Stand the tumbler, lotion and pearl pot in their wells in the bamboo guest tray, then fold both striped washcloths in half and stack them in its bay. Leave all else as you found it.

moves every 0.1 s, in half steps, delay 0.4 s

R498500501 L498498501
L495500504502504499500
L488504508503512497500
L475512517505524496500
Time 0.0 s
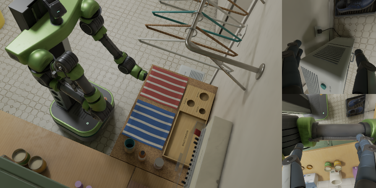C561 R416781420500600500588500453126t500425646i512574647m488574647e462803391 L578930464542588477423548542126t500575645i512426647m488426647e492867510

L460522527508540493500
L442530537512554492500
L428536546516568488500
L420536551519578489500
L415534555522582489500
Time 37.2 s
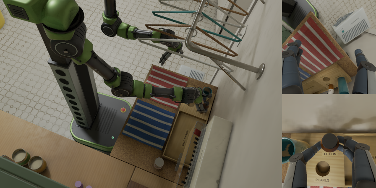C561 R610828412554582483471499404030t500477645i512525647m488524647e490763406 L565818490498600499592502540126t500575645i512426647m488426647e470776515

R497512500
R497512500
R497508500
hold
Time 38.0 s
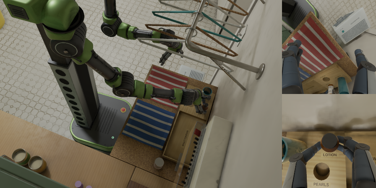C561 R610833412554582483471499404030t500477645i512525647m488524647e492762406 L565818490498600499592502540126t500575645i512426647m488426647e470776515

Rt500499500i500501500m500501500
Rt500498500i500503500m500503500
Rt500497500i500504500m500504500
Rt500494500i500506500m500506500
Rt500492500i500506500m500506500
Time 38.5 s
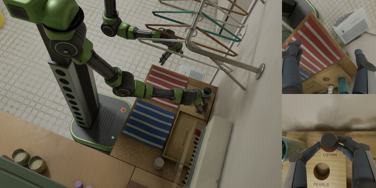C561 R610833412554582483471499404032t500476645i512525647m488525647e492762406 L565818490498600499592502540126t500575645i512426647m488426647e470776515

hold
hold
hold
R497496500t500498500i500502499m500502499
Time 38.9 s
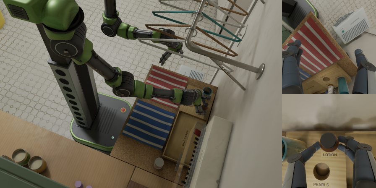C561 R610833412554582483471499404041t500471645i512530647m488530647e492762406 L565818490498600499592502540126t500575645i512426647m488426647e470776515

R496488501
R491476502t500496500i500504500m500504500
R483460504
R466450503500504500500
R443446499500512500500
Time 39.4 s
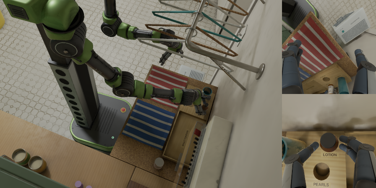C561 R610833412554582483471499404051t500466645i512533646m488533647e492762406 L565818490498600499592502540126t500575645i512426647m488426647e470776515

R423452487500520500500
R408464466500530500500
R401476443500538500500t500493500i500507500m500507500
R403486418500544500500t500491500i500509500m500509500
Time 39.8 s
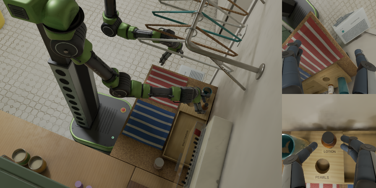C561 R607827412554582482470499404057t500462645i512537647m488536647e488764407 L565818490498600499592502540126t500575645i512426647m488426647e470776515

R407492401499548498500t500494500i500505500m500506500
R412498388499548498500t500495500i500505500m500505500
R415500386499548498500
R417502382500548500500
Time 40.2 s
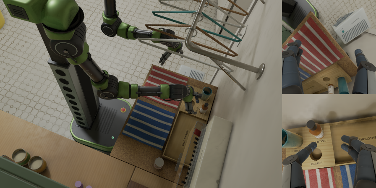C561 R592821406550583474455499411063t500459645i512540647m488540647e472771407 L565818490498600499592502540126t500575645i512426647m488426647e470776515

R418502380500548500500
R418502380499548498500
R418502380499546498500
R418504380497546500500
